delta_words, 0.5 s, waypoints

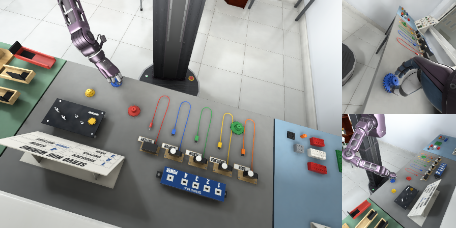R -193 675 477, 1 100 0, 82 0 -58, 28, tips 13 19 105, 20 59 106, 5 59 105, -8 34 55, -17 33 50. Base. Camera 705, 8 90 42, 100 -9 0

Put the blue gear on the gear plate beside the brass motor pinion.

R right 1 down 4 tipaway 0 close 1t500500500m500500500r500500500l500499500 B500500500
